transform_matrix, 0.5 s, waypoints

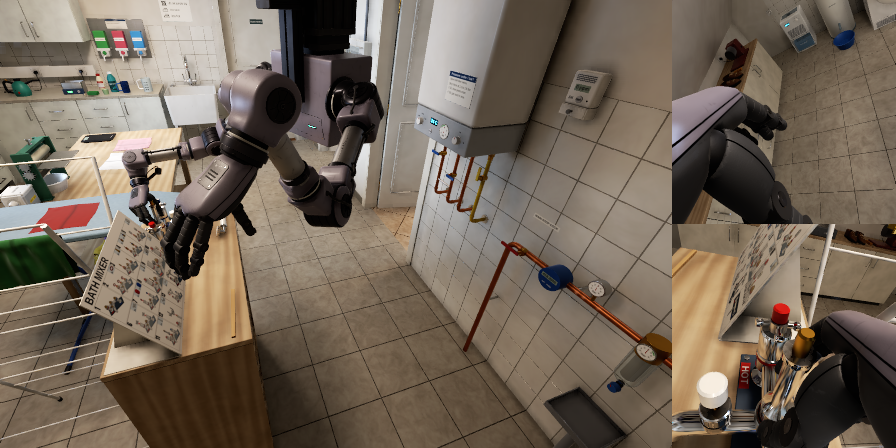R 492 -429 116, -26 28 -92, 73 68 0, 46, tips 15 17 124, 23 77 125, 5 77 125, -11 40 66, -27 38 60. L 593 425 530, 0 0 -100, -100 0 0, 96, tips 15 12 123, 26 -105 124, 5 -106 125, -16 -106 122, -40 -102 103. Base. Camera 732 817 831, -59 -58 -57, -72 70 3
right matrix: -0.630 0.733 -0.257 0.492 0.678 0.680 0.280 -0.429 0.380 0.002 -0.925 0.116; gripper: 0.046; thumb: 0.015 0.017 0.124; index: 0.023 0.077 0.125; middle: 0.005 0.077 0.125; ring: -0.011 0.040 0.066; little: -0.027 0.038 0.060
left matrix: 0.000 -1.000 0.000 0.593 -1.000 0.000 0.001 0.425 -0.001 0.000 -1.000 0.530; gripper: 0.096; thumb: 0.015 0.012 0.123; index: 0.026 -0.105 0.124; middle: 0.005 -0.106 0.125; ring: -0.016 -0.106 0.122; little: -0.040 -0.102 0.103
base: 0.000 0.000 0.000

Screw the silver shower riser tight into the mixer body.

right matrix: -0.628 0.735 -0.256 0.492 0.683 0.678 0.273 -0.429 0.374 -0.003 -0.927 0.095; ring: -0.012 0.040 0.065
left matrix: 0.001 -1.000 0.000 0.593 -1.000 -0.001 0.000 0.425 0.000 0.000 -1.000 0.530
